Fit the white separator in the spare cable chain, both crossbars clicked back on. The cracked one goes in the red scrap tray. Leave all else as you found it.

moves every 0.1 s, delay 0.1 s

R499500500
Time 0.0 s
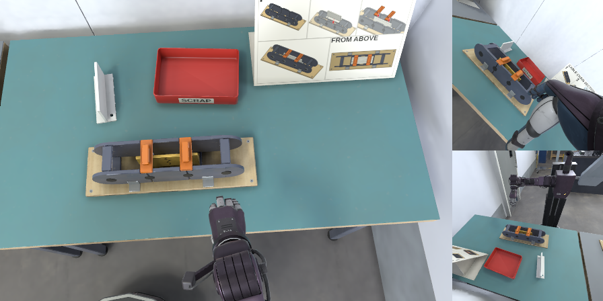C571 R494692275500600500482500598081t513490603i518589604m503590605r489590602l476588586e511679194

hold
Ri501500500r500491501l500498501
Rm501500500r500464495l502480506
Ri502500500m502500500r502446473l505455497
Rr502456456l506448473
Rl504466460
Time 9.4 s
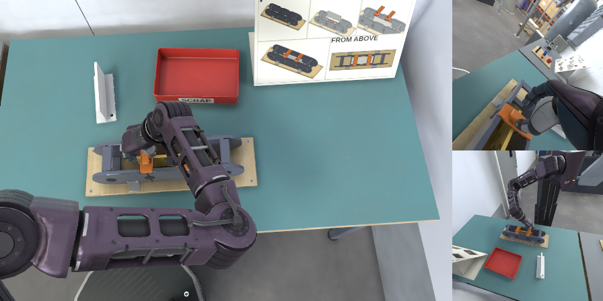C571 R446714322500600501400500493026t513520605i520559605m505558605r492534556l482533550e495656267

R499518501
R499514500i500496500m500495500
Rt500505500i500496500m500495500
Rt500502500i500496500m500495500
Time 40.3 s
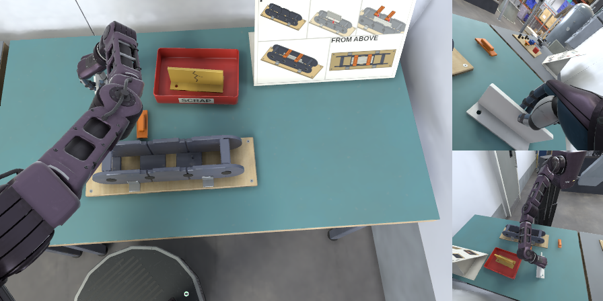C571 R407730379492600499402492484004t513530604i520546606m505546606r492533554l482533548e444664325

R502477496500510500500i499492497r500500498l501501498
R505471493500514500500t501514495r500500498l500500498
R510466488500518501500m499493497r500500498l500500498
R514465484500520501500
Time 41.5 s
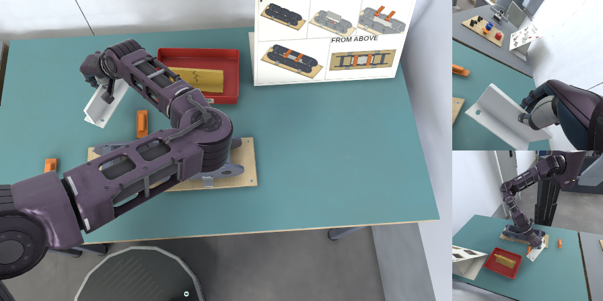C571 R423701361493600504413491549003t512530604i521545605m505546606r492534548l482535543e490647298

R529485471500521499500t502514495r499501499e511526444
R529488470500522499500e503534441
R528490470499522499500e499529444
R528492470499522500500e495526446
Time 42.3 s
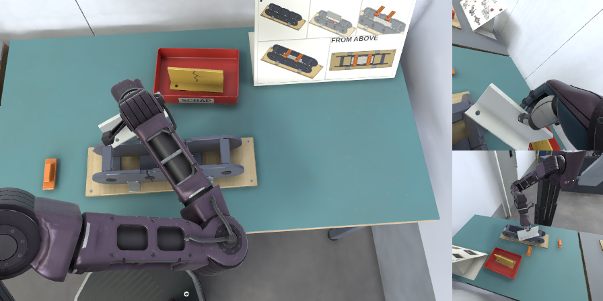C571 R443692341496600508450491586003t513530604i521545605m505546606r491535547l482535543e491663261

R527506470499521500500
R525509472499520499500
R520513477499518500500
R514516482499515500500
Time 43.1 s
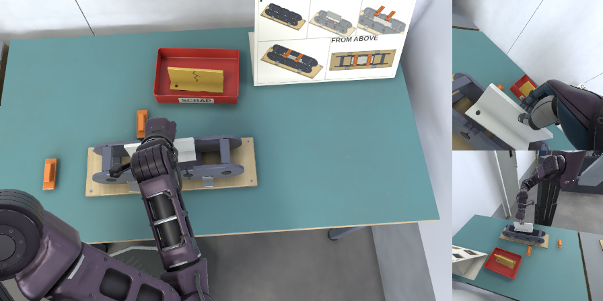C571 R459701325499600508492492599003t513530604i521545605m505546606r491535547l482535543e477670234

hold
hold
hold
hold
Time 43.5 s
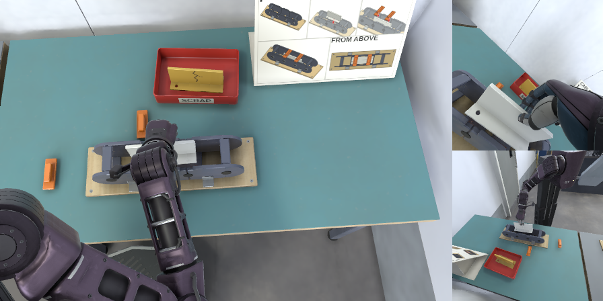C571 R459702325499600508493492599003t513530604i521545605m505546606r491535547l482535543e477670234

hold
R497500501
R497500502
hold
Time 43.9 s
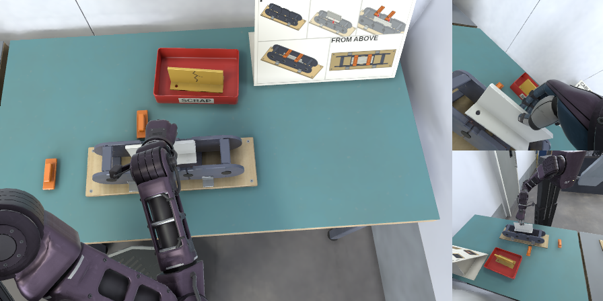C571 R459702325499600508493492599003t513530604i521545605m505546606r491535547l482535543e477670234

hold
hold
hold
R498500501500502499500
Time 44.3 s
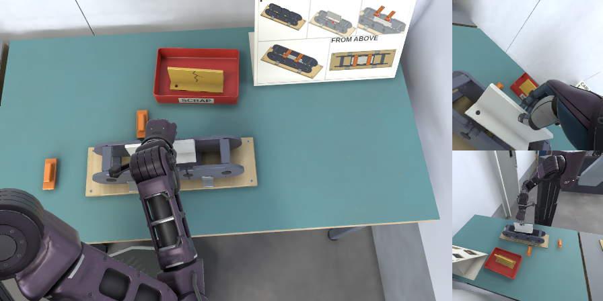C571 R458702325499600508493492599003t513530604i521545605m505546606r491535547l482535543e477671235

R499502502499503498500i497492497r500501500
R499503503499503498500
R499504502
R498504501
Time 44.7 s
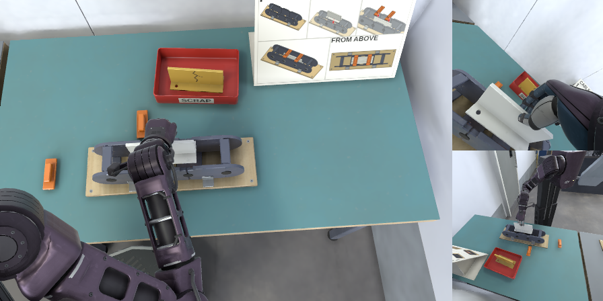C571 R459703326501600507495493600003t513530604i520546605m505546605r491536547l482535543e476672236

R498505499
R498505499
R499504500
R499504500
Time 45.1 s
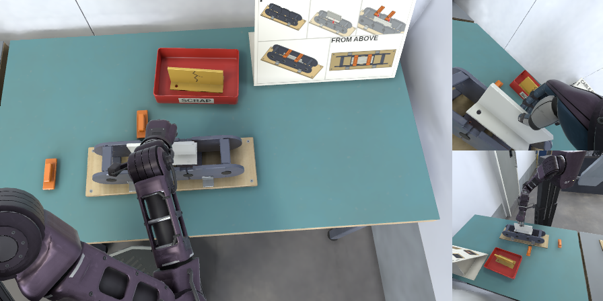C571 R458705326501600507496493600003t513530604i520546606m505546605r491536547l482535543e475673235

R499504500
R498503500
hold
R498500500
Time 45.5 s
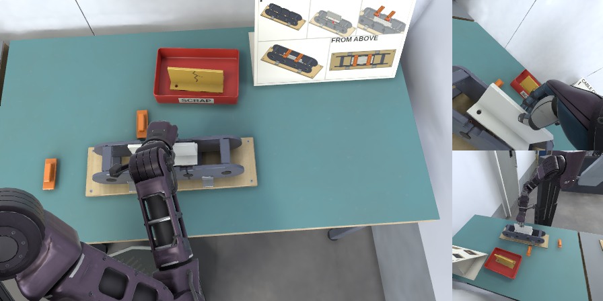C571 R458706326502600507496493600003t513530604i520546606m505546605r491536547l482535543e475673235

hold
hold
R499510500
R499521500
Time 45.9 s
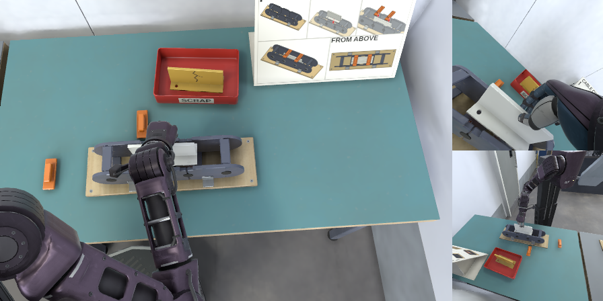C571 R458707326502600507496493600003t513530604i520546606m505546605r491536547l482535543e475673235

R498530500
R498530500
R498526500
R499520500
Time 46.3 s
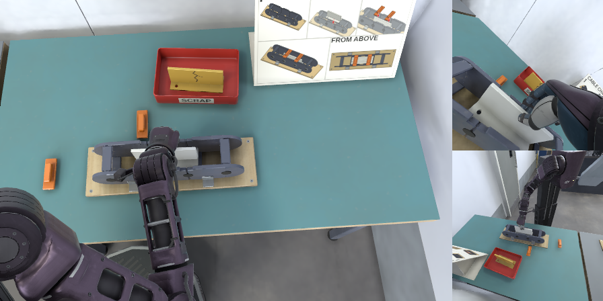C571 R458717326501600507496493600003t513530604i520546606m505546605r491536547l482535543e470677234

R498511500
hold
hold
hold
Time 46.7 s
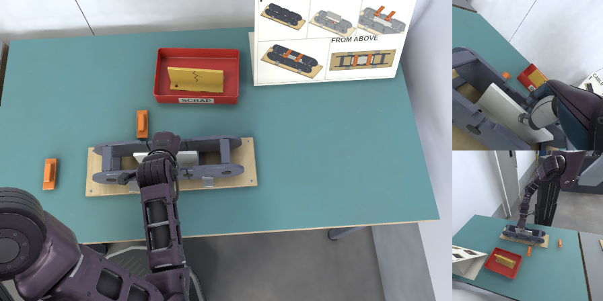C571 R458722326502600507496493600003t513530604i520546606m505546605r491536547l482535543e469677234

hold
R499500500500498500500
R499501500500497501500
R499503500
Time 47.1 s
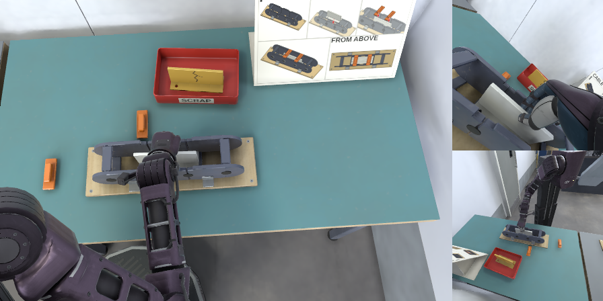C571 R458722326501600507495493600003t513530604i520546606m505546605r491536547l482535543e470677234

R498504500
R498505499500499500500
R498505500
R499505500
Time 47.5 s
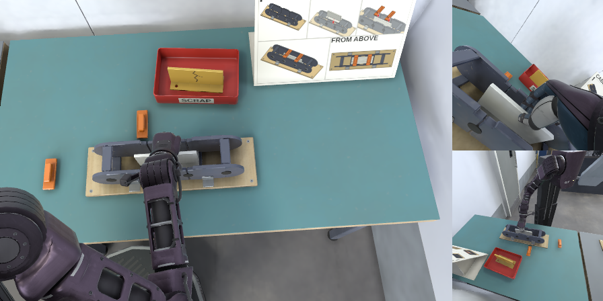C571 R458723326500600507493493599003t513530604i520546606m505546605r491536547l482535543e470676234

R499504500
R499504500
R498504500
R498503500
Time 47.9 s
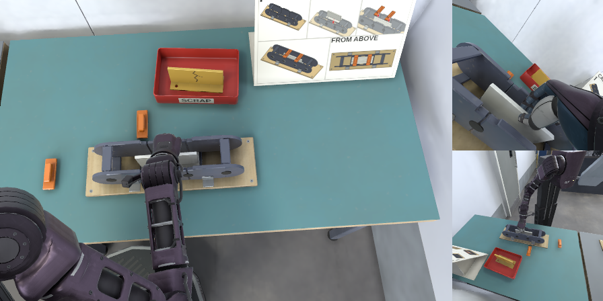C571 R458725326500600507492493599003t513530604i520546606m505546605r491536547l482535543e470677234

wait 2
Rt501507498i499496499m500496498
R498499500t501500500i500499500m500499500
Rt500498500i500502500m500502500
R498499500t500496500i500504500m500504500
